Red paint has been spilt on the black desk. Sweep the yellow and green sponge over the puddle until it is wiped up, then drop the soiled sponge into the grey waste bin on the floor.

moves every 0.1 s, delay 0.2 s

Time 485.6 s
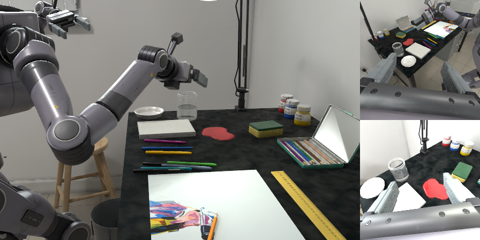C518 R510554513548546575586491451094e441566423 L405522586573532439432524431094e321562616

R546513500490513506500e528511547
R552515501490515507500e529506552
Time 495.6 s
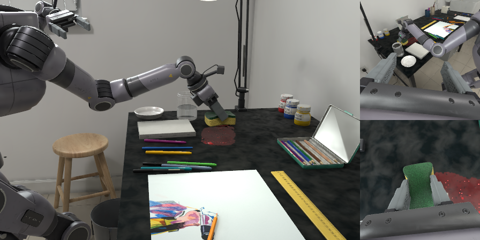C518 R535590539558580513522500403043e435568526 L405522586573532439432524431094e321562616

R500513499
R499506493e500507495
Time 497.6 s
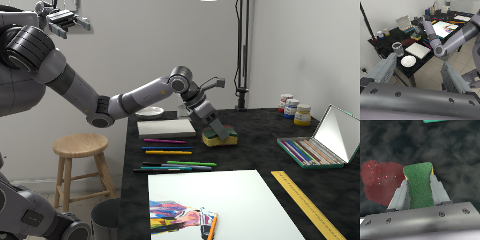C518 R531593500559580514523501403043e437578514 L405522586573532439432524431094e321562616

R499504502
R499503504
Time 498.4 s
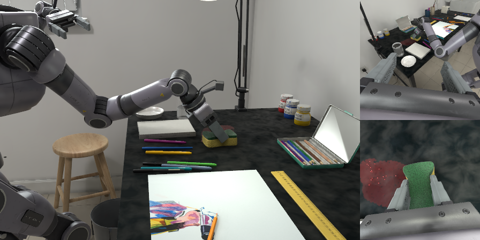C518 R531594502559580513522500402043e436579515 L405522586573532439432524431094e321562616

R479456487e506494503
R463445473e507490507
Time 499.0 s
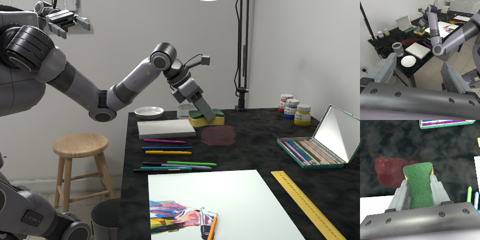C518 R520575495559580514522500403043e438575518 L404522586573532439432524431094e321562616

R504508506
R509517511
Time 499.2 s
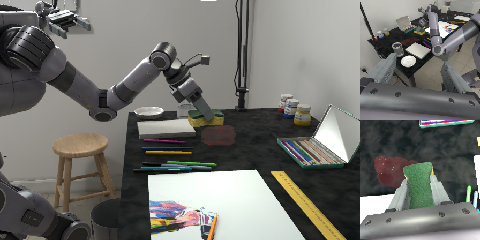C518 R520575495559580514522500403043e438574518 L405522586573532439432524431094e321562616

R511525515
R511527514
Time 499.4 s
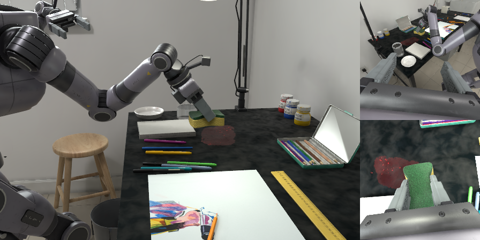C518 R521577497559580514522500403043e438574518 L405522586573532439432524431094e321562616

R508527512
R506525509
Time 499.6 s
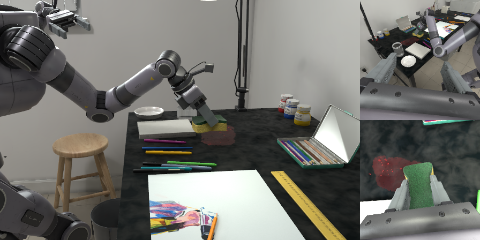C518 R523582500558580514522500403043e436575519 L405522586573532439432524431094e321562616

R503523505
R501521502
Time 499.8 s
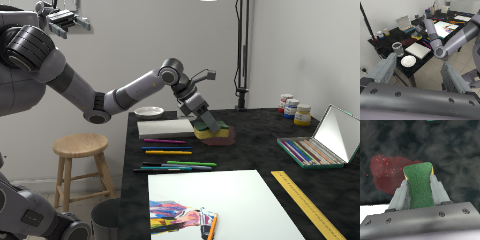C518 R525588502558580514522500403043e434576519 L405522586573532439432524431094e321562616

R500513502
R499505502
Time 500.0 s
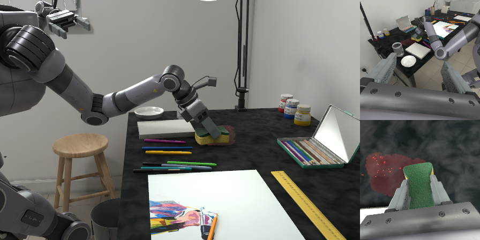C518 R526593503558580513522500402043e432578518 L405522586573532439432524431094e321562616

R499504504
R500503505
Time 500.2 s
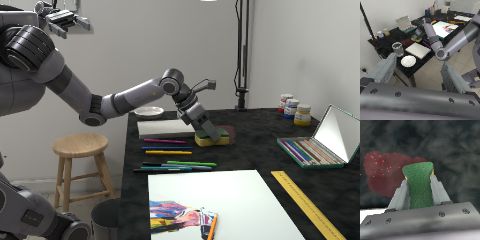C518 R526594503559579514522500402043e431578518 L404522586573532439432524431094e321562616

R502503507e501501499
R505502509
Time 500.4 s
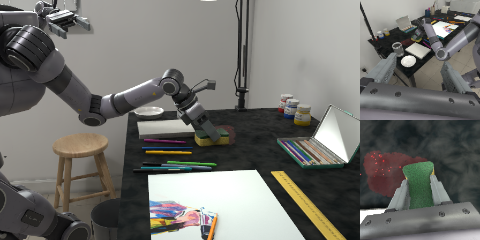C518 R526594504559580513522500402043e430578518 L405522586573532439432524431094e321562616

R512501512505500502500
R520500516509500503500
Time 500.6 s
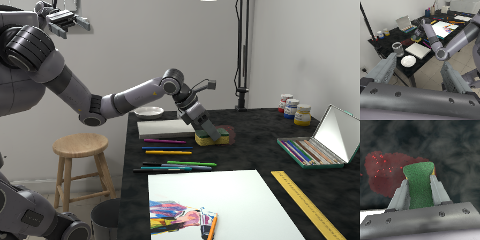C518 R526594505559580513522500402043e430578518 L404522586573532439432524431094e321562616

R523500521507500502500
R522501526
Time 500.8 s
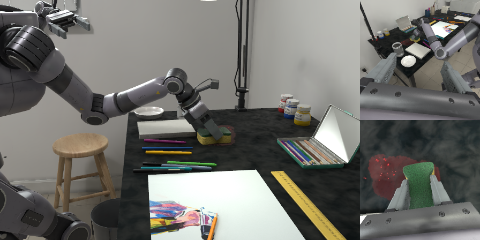C518 R529594507558580516522504402043e432578519 L404522586573532439432524431094e321562616

R516501528
R510501527
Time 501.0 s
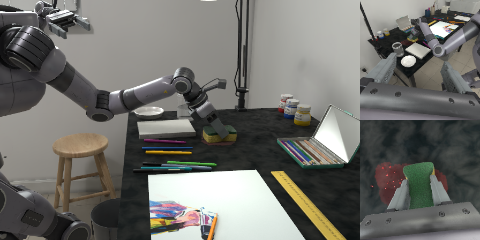C518 R534594512557580520522508403043e436575519 L405522586573532439432524431094e321562616

R504501523
R501500518500499500500
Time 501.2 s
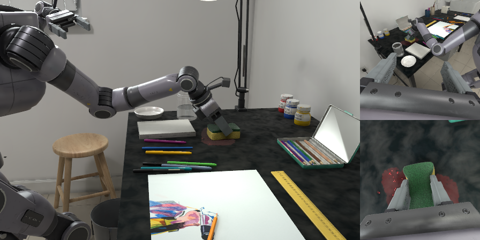C518 R537594517557580519521508403043e438573520 L405522586573532439432524431094e321562616

R499491513496499499500
R499483512492500498500
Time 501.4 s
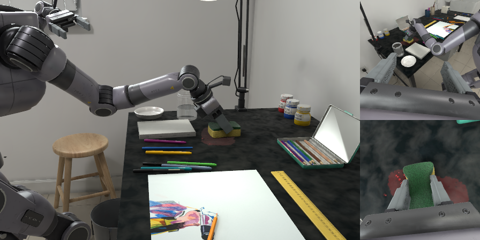C518 R537594522557580519522508403043e438571522 L405522586573532439432524431094e321562616

R499487517e498496505
R499500522
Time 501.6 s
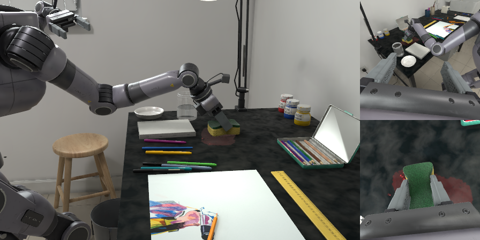C518 R537592524558580517522504403043e437571523 L405522586573532439432524431094e321562616

R499513517
R500517509
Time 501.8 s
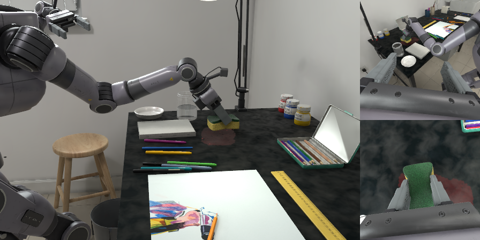C518 R537589528559580514522501402043e437569524 L405522586573532439432524431094e321562616

R500512504
R499506504500499500500
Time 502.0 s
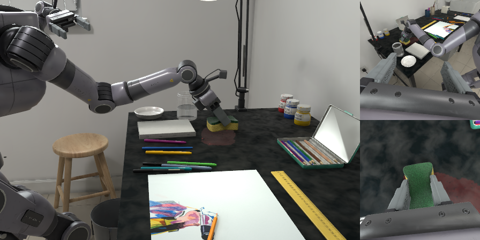C518 R537593531559580513522501402043e436570524 L405522586573532439432524431094e321562616

R499504504
R499503504
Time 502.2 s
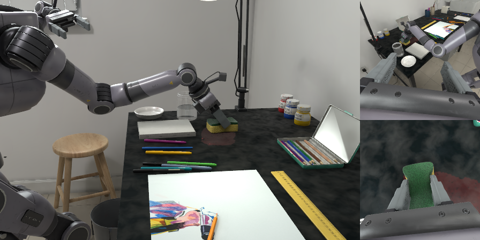C518 R537594532559580514522500402043e435570524 L404522586573532439432524431094e321562616

R499503506500500501500
R499503508
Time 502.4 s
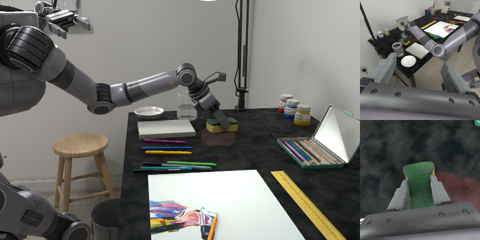C518 R537594532559579514522500402043e435570524 L405522586573532439432524431094e321562616

R498503508
R497503508
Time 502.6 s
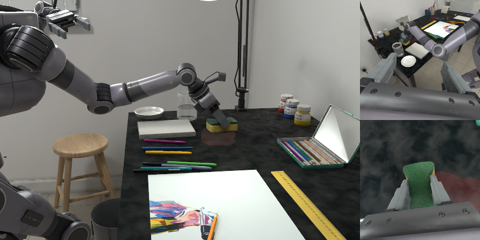C518 R537594533559580513522500402043e435570524 L405522586573532439432524431094e321562616

R497503509
R497501510
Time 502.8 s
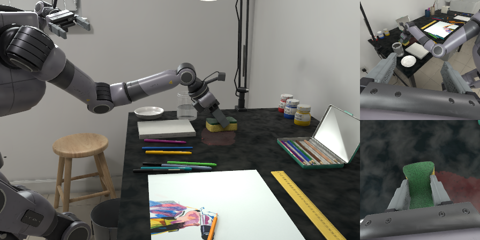C518 R537594535559580513522500402043e435570525 L405522586573532439432524431094e321562616

R498491506
R499479501
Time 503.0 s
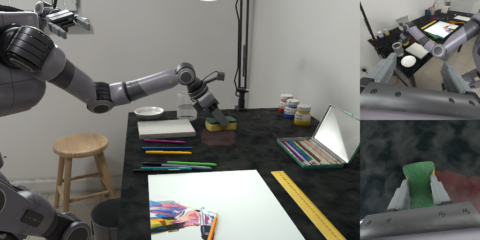C518 R536594536559580513522500402043e434570525 L405522586573532439432524431094e321562616

R500465498
R500458497
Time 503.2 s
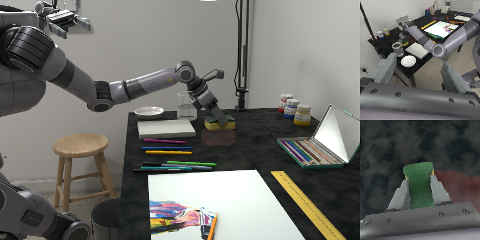C518 R536592537559580513522500403043e434569526 L405522586573532439432524431094e321562616

R501462498
R501471499
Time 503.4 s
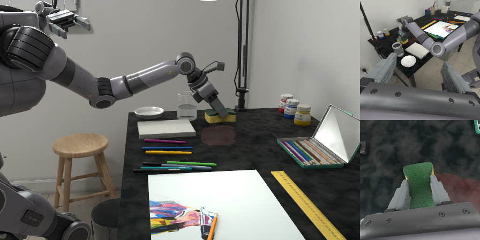C518 R536584537559580514522500403043e435566528 L405522586573532439432524431094e321562616

R500484500
hold
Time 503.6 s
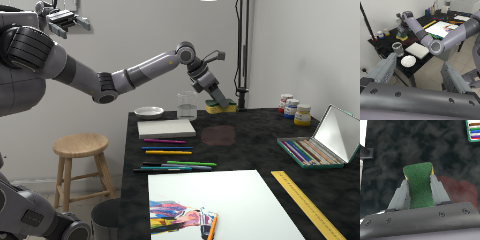C518 R536576536559580514522500403043e437563529 L405522586573532439432524431094e321562616

hold
hold
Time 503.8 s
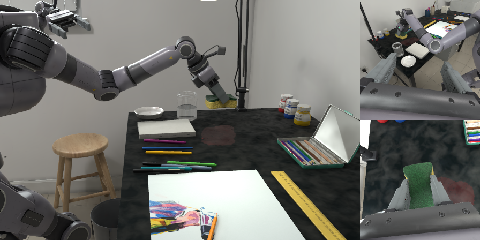C518 R536574536558580514522500403043e438561530 L405522586573532439432524431094e321562616

R499492507500499499500
R498482516500498498500
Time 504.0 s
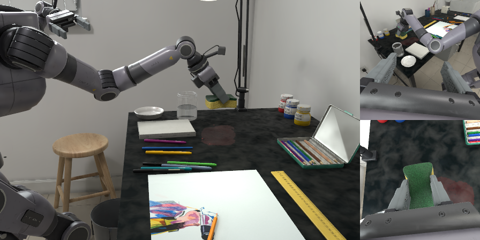C518 R536574536558580514522500403043e438561530 L405522586573532439432524431094e321562616

R494473527501495497500
R489471534501492498500e496488509
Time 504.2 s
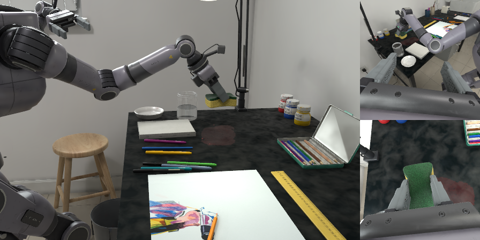C518 R536572538559579514523500403043e438560530 L405522586573532439432524431094e321562616

R483472541500488499500e494488509
R477477545500486500500
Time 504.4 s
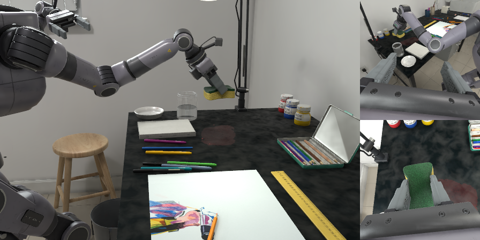C518 R534566544560578517527500404043e438558532 L405522586573532439432524431094e321562616

R472482547500484500500
R468487547500483501500
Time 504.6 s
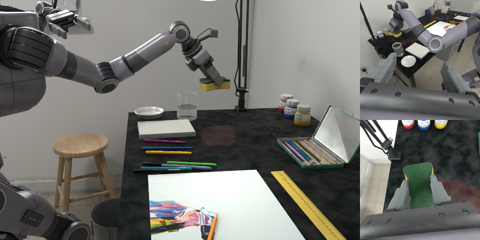C518 R530560553559578522536500407043e437555534 L405522586573532439432524431094e321562616

R466492546499482502500e488496507
R463496544499481502500e495505500
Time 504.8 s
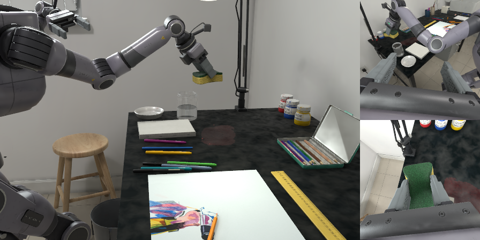C518 R524557563556578529547500412043e434552536 L405522586573532439432524431094e321562616

R462501542498481503500e497509497
R460504540498481503500e499509496
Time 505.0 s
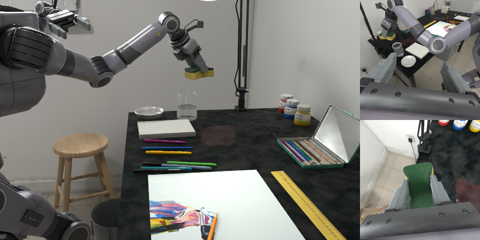C518 R517555573550579536558500419043e431551538 L405522586573532439432524431094e321562616

R458508538498481503500e499510496
R458510536497481503500e499509496
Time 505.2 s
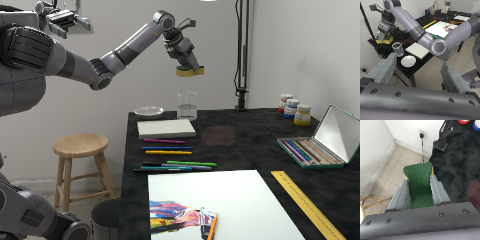C518 R509555582543580541569500427043e430553538 L405522586573532439432524431094e321562616

R457512535497481503500e498508497
R456513535497482503500e498506498
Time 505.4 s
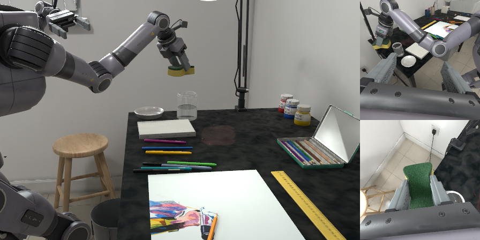C518 R500557590536582545578500437043e430555537 L405522586573532439432524431094e321562616

R455517533496482503500e498506498
R455519531496482502500e497505498
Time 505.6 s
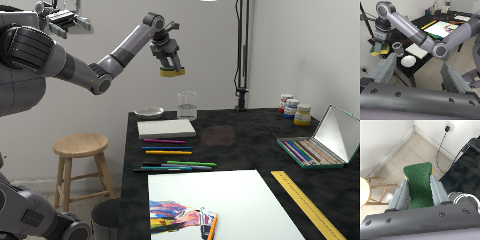C518 R491559597528584547586500449043e430557536 L405522586573532439432524431094e321562616

R455521528496483502500e498505498
R454523526496483502500e498505498
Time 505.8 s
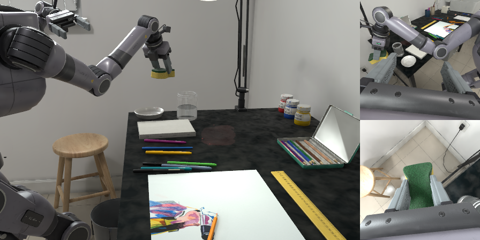C518 R481563604521586547592500460043e429558536 L405522586573532439432524431094e321562616

R455526524495484502500e498504499
R456527523495485501500e499502499
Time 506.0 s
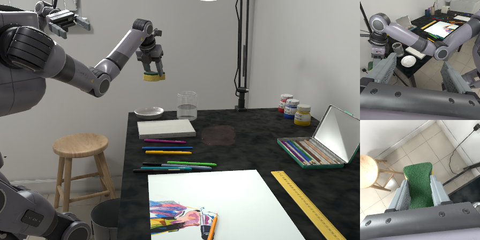C518 R472567610514587547596500472043e428559536 L405522586573532439432524431094e321562616

R457530520496485501500e501503498
R458533518496486501500e500502498
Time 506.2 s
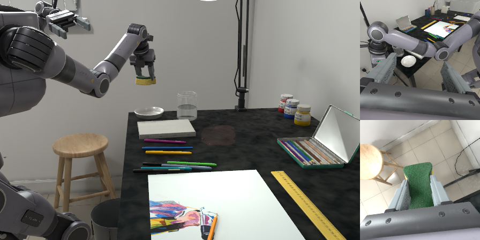C518 R462573615508589545599500483043e428560535 L405522586573532439432524431094e321562616

R459537515495487501500e498501500
R461538512495488500500e497501500
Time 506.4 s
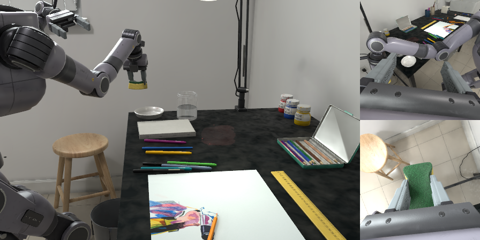C518 R453579619503591542600500494043e428560535 L405522586573532439432524431094e321562616

R464541509496490500500e498503499
R466543506496491500500e497502499
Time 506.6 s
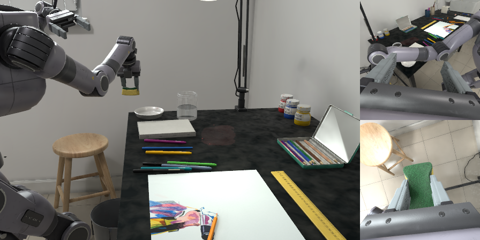C518 R445587622499592539600500503043e428560535 L405522586573532439432524431094e321562616

R470547501496493500500e497504498
R474548497497494500500e499506497
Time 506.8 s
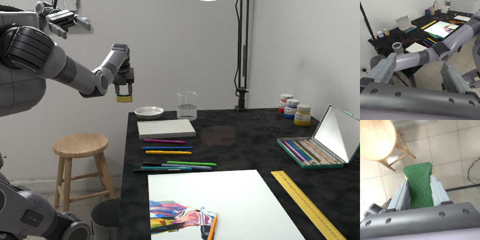C518 R437596624497593535600500510043e427560535 L405522586573532439432524431094e321562616

R479551493497495500500e498509495
R483551490497497500500e497510495
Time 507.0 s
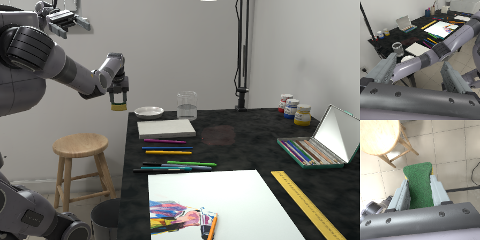C518 R431606624495595532599500515043e426561535 L405522586573532439432524431094e321562616

R487552485497498500500e497513493
R491551482498499499500e498515490
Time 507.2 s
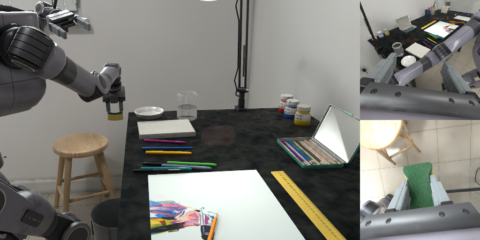C518 R427617623495595530598500518043e426563534 L405522586573532439432524431094e321562616

R495551479498500500500e498517488
R498550477498500500500e495518487
